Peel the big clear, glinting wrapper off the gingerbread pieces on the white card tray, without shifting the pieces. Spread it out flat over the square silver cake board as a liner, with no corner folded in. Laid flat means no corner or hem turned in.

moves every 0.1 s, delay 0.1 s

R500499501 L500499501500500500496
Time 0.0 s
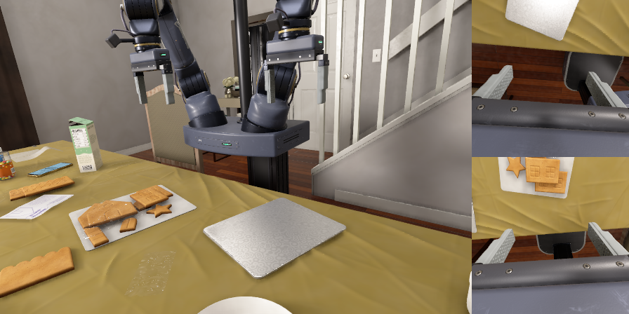C517 R447518438500600500423500563110e438438514 L532520405500600500423500564110e557430473

L494502499501500501500
L486506495502501503488
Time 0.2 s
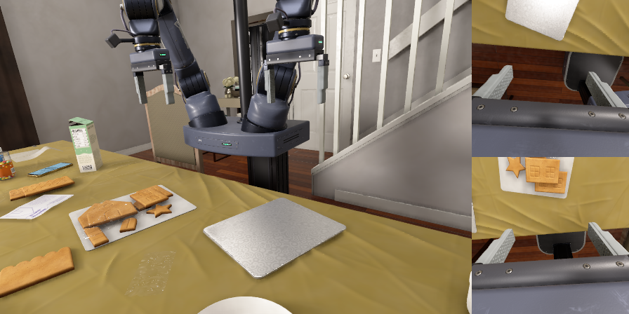C517 R447518438500600500423500563110e438438513 L532520405500600500423500564110e557430473

L473512489503502506500
L463517483504502509478
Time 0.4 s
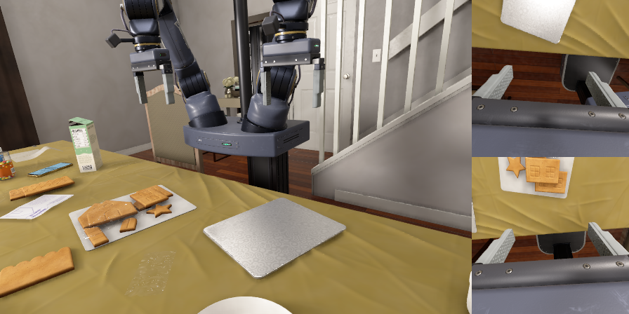C517 R447518438500600500423500563110e438438513 L528522404497600502423497564106e556431470

L453522479505502512500
L447524476506502513490
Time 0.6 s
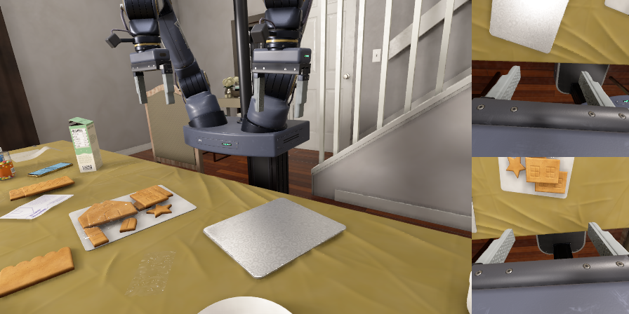C517 R447518438500600500423500563110e438438513 L520526400491599506425489565088e554432463

L443525475507503514500
L442526474507503514490
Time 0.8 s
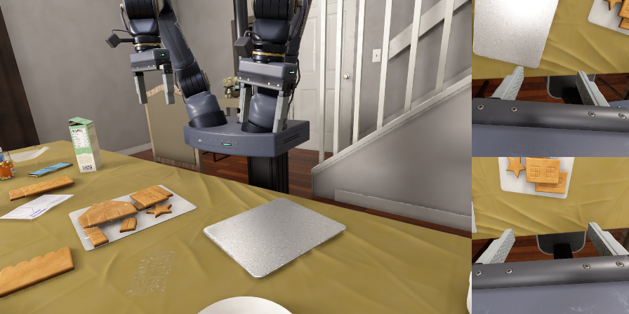C517 R447518438500600500423500563110e438438513 L509531395482598511427479565078e550435454

L442526473507503514500
L442526473507502514491
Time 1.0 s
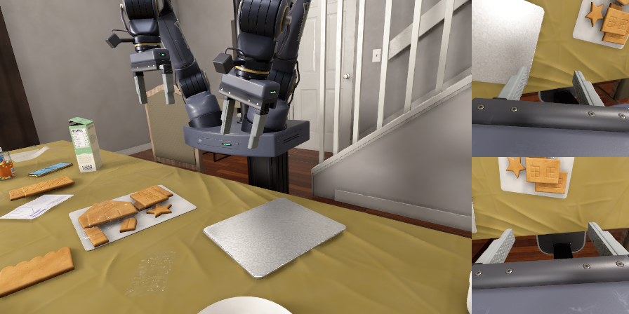C517 R447518438500600500423500563110e438438513 L496537390473595517431468565068e545441443

L444525474506502514500
L443525474506503515490
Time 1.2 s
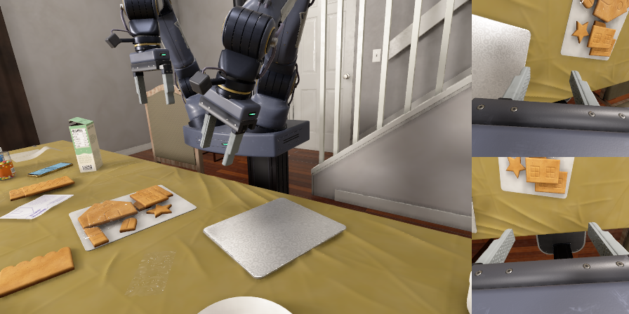C517 R447518438500600500423500563110e438438513 L484542384465591523436458564059e540448433

L444524474506503515500
L444524474507502514490
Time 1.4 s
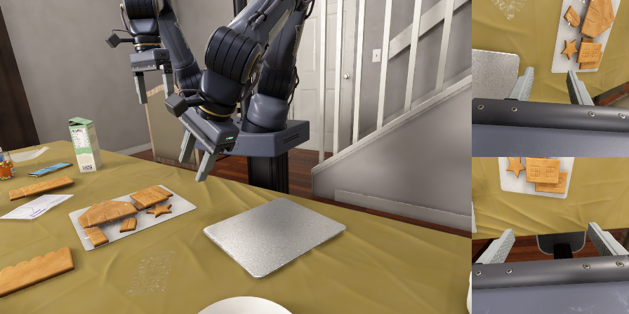C517 R447518438500600500423500563110e438438514 L473548379457585529442449564049e536457424

L445524475506502514500
L447524477506502513500
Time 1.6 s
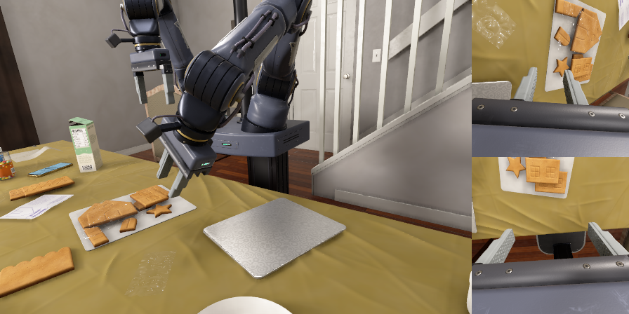C517 R447518438500600500423500563110e438438514 L461553374449579534448440561039e530469416

L454525484505502511500
L463525493503501508500
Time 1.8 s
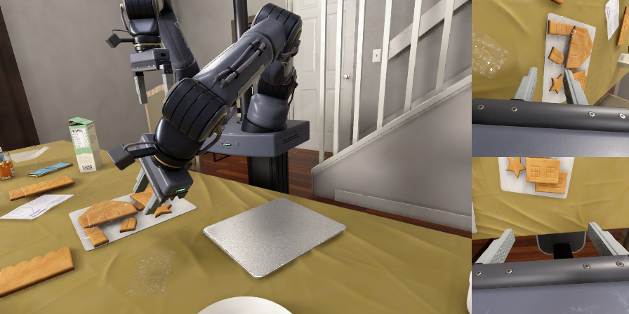C517 R447518438500600500423500563110e438438514 L451558370443573539455433559039e523483410

L474524503501500505500
L485521509500500502497
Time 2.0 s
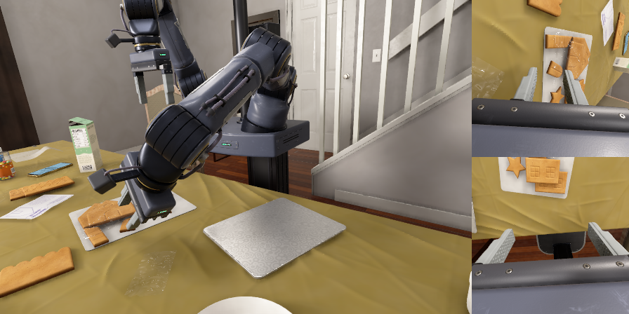C517 R447518438500600500423500563110e438438514 L443563369440569541459430558039e517494409

L492515509
hold
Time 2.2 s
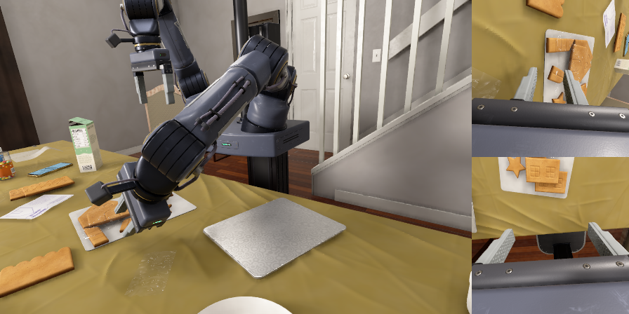C517 R447518438500600500423500563110e438438514 L441568371440568541460429558039e515498408

L499500502
hold
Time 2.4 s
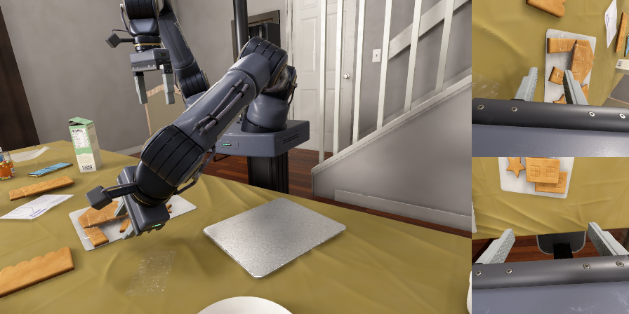C517 R447518438500600500423500563110e438438514 L441569371440568541460429558036e515498408

hold
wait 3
L500498502
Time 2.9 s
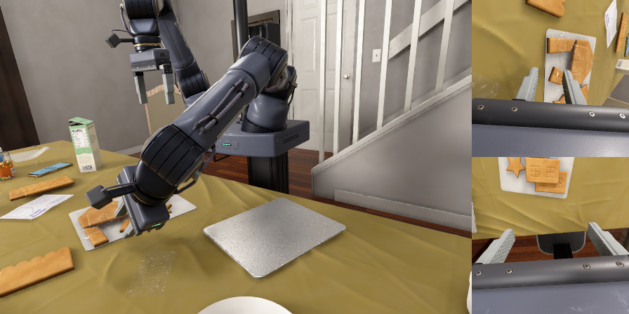C517 R447518438500600500423500563110e438438514 L440569371440568541459429558036e515498408

hold
L500498502
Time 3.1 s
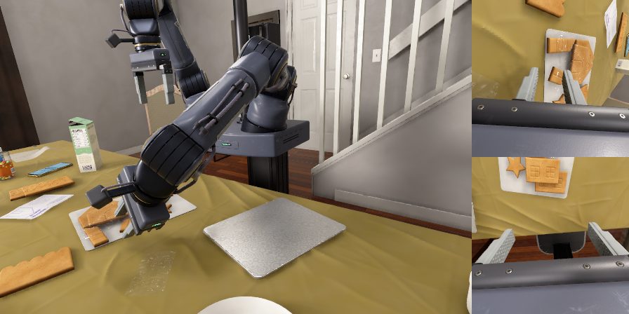C517 R447518438500600500423500563110e438438514 L441569371440568541459429558036e515498408

hold
hold
L495502508
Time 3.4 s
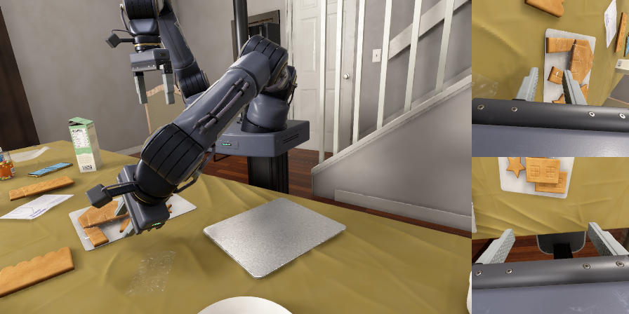C517 R447518438500600500423500563110e438438514 L441569372440568541459429558036e515498408

L491504514
L488504518500499500500
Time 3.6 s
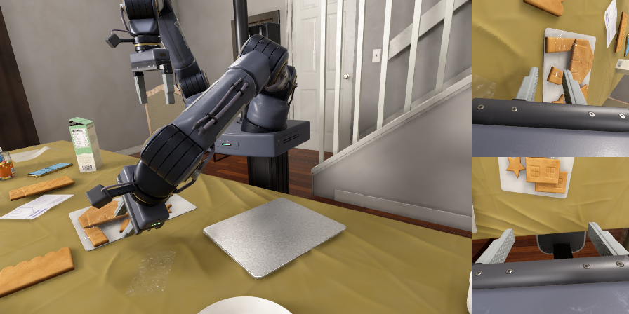C517 R447518438500600500423500563110e438438514 L439569373440568541459429558036e515497408

L488503517
L489501516
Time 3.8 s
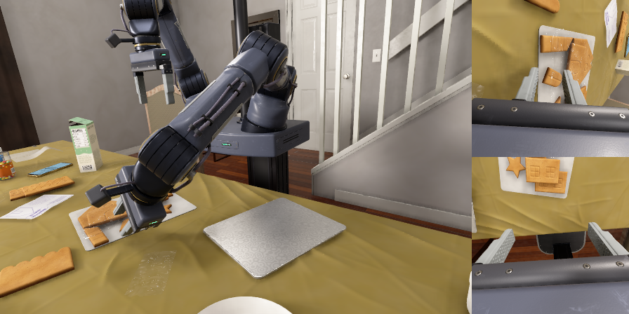C517 R447518438500600500423500563110e438438514 L437570377439568541459429558036e515495409

L490501514
L494500508
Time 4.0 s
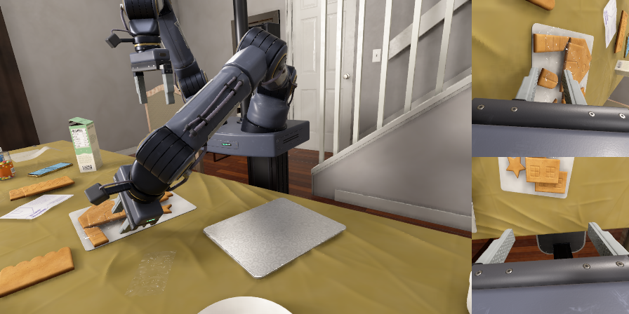C517 R447518438500600500423500563110e438438514 L435571380439568541459429557036e515494409

L498499504
hold
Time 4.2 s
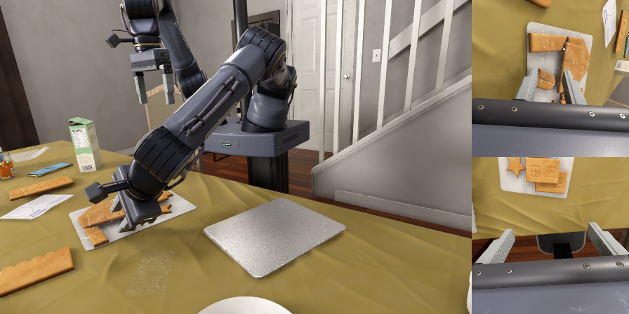C517 R447518438500600500423500563110e438438514 L434571381439568541459429557036e515493409

L500499501500500500464
hold
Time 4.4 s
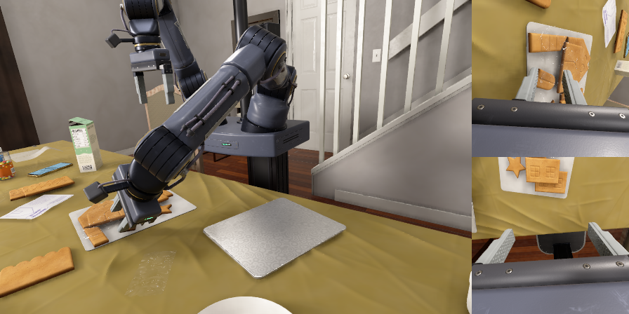C517 R447518438500600500423500563110e438438514 L434571381439568541459429558036e515493409

hold
hold
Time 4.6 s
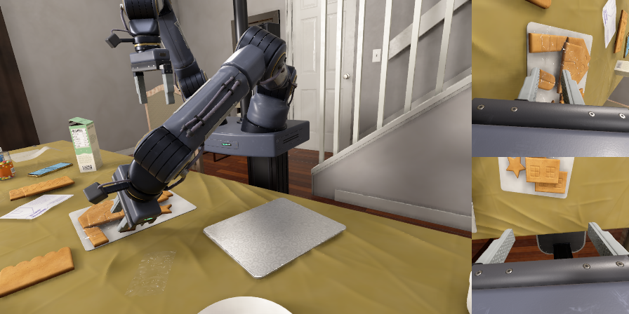C517 R447518438500600500423500563110e438438514 L434571381439568541459429557025e515493409

hold
hold
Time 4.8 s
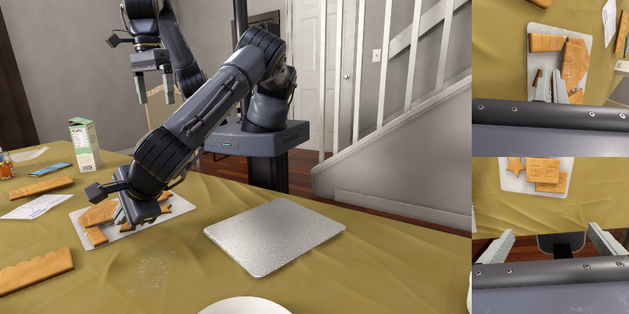C517 R447518438500600500423500563110e438438514 L434571381439568541459429557002e515493409

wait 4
L500491502
L499482503
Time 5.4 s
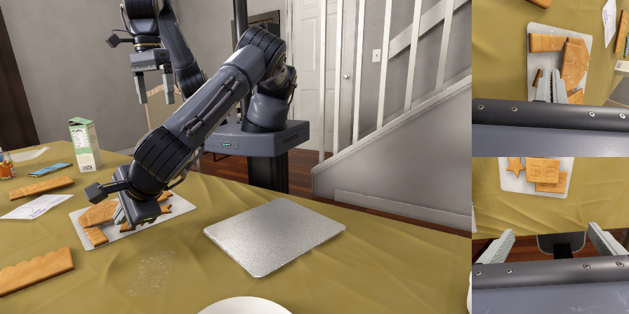C517 R447518438500600500423500563110e438438514 L434571381439568541459429557002e515493409

L497473505499501500500
L496469507
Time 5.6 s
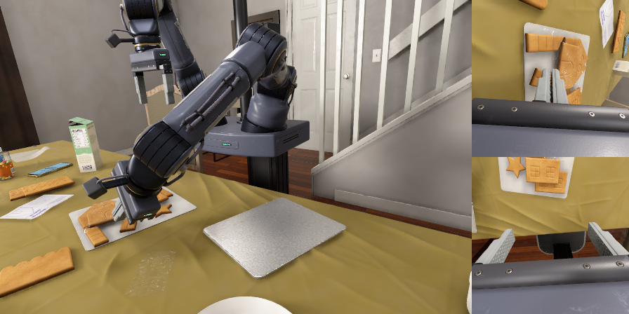C517 R447518438500600500423500563110e438438514 L434568381439568540459429557002e515491410

L495462508
L494457510
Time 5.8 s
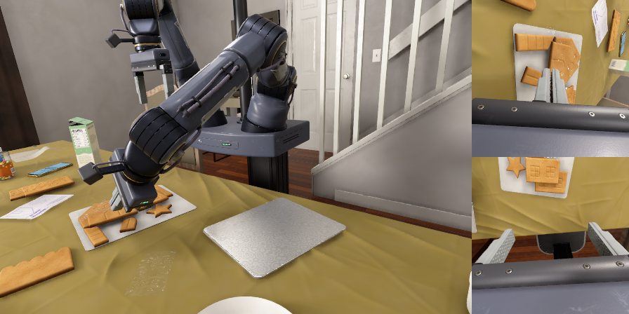C517 R447518438500600500423500563110e438438514 L433562382440569541459430558002e515486411

L493452511
L491449513
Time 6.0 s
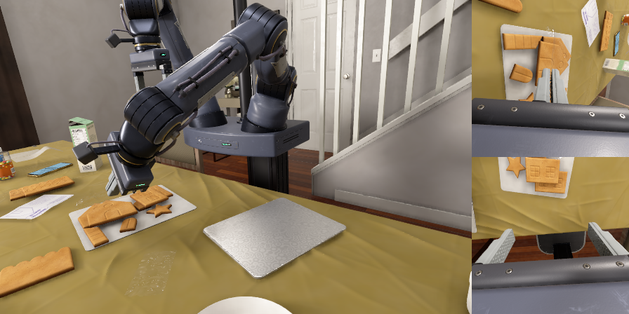C517 R447518438500600500423500563110e438438514 L432553384440569541459430558002e516481413

L492452512
L492454512
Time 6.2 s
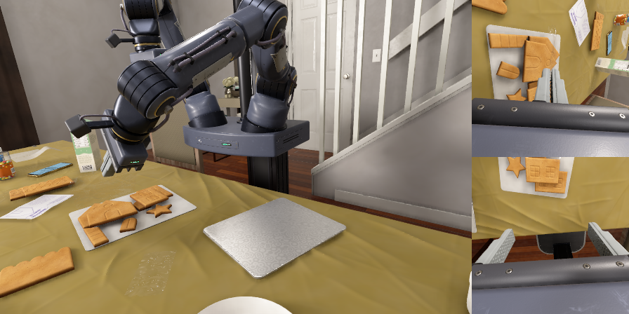C517 R447518438500600500423500563110e438438514 L430543386440569540459430558002e517474415

L494461510
L495470508
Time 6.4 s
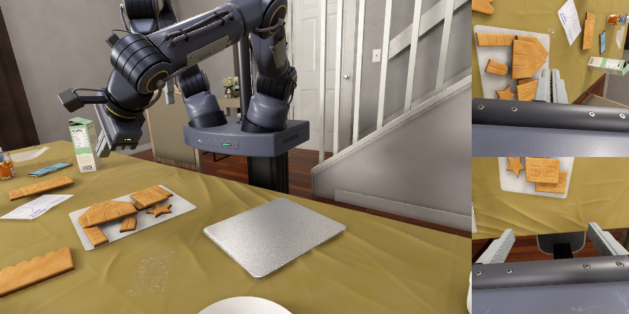C517 R447518438500600500423500563110e438438514 L429534388440569541459430558002e517469418

L497483505
hold
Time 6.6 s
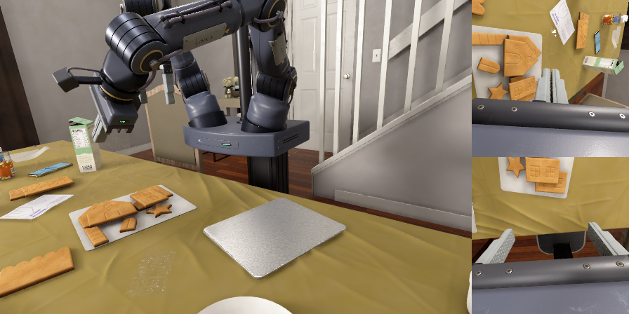C517 R447518438500600500423500563110e438438514 L428528390440569541459430558002e517466420

hold
hold
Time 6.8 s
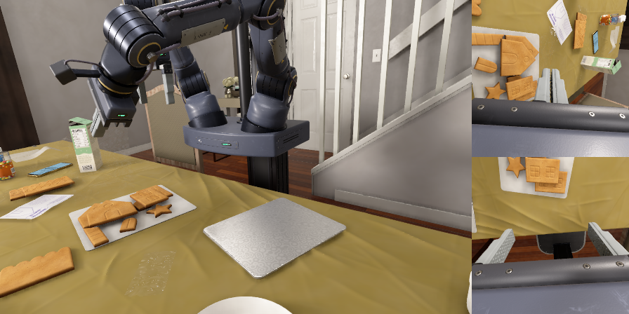C517 R447518438500600500423500563110e438438514 L427526390440569541459430558002e517466420

hold
hold
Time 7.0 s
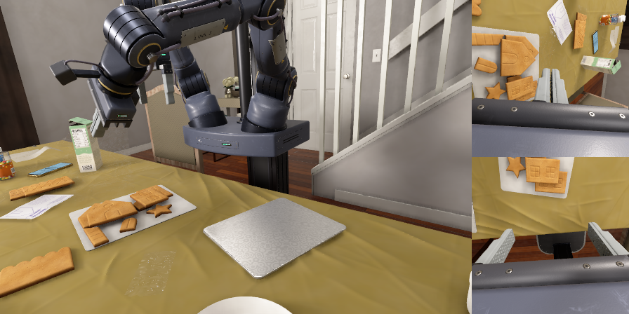C517 R447518438500600500423500563110e438438514 L427526390440568541459430558002e517466420

hold
L506499498500496500500
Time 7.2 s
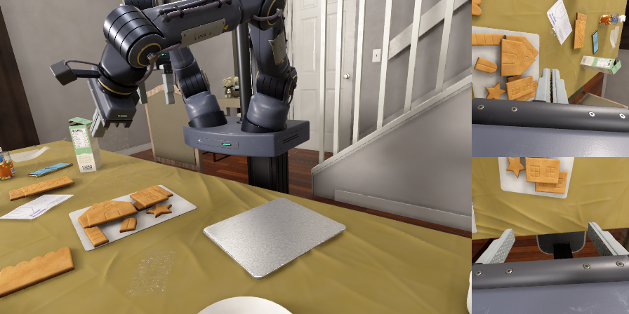C517 R447518438500600500423500563110e438438514 L427526390440568541459430558002e517466420

L513498494500490500500
R500499502 L522498489500483500500
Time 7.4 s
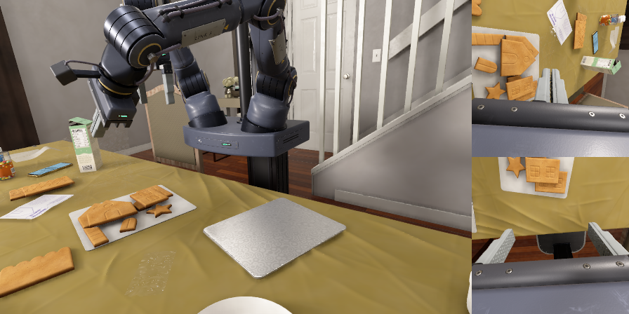C517 R447518438500600500423500563110e438438514 L428526390439568540458430557002e518465420

L527498487500478500500
L533498483500474500500
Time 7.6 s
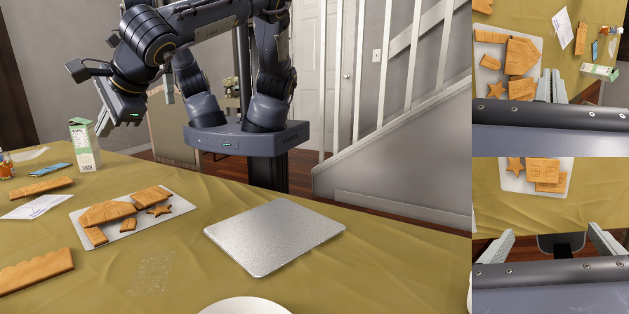C517 R447518438500600500423500563110e438438514 L432526387435568533452429552002e523461422

L537497481500472500500
L539497480500470500500
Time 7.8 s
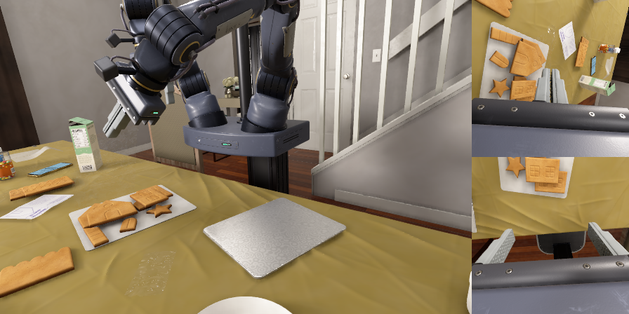C517 R447518439500600500423500563110e438438514 L438526384430568521444429543002e529456425

L540498480500470500500
L540498481500470499500
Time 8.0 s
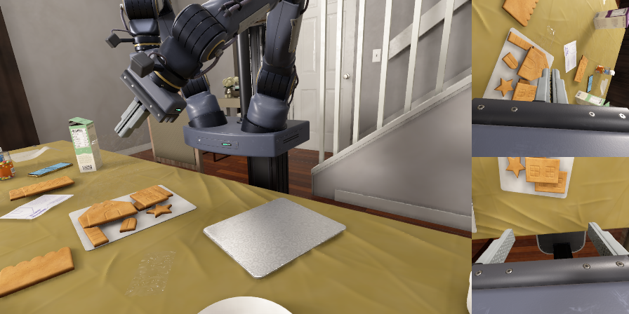C517 R447518438500600500423500563110e438438514 L446525379427568505436429530002e536451429

L540498481500470499500
L540498481500471500500
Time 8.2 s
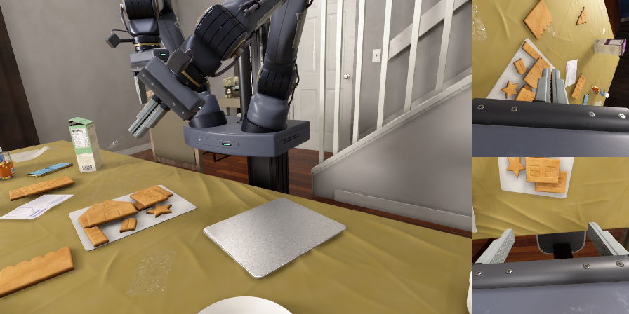C517 R447518438500600500423500563110e438438514 L455525374428568490431429515002e540447434

L542498480500470500500
L544498480500470500500
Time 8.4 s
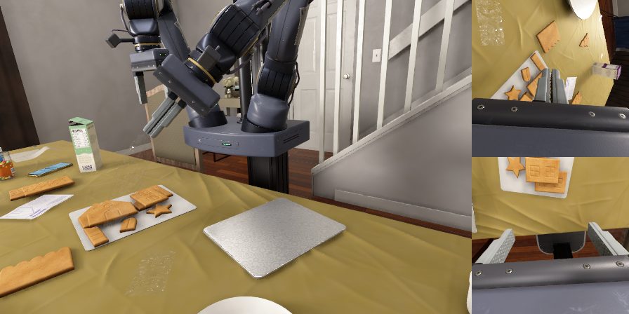C517 R447518439500600500423500563110e438438514 L463525370431568475429429501002e543444438

L543498482500470500500
L546501486500471499500
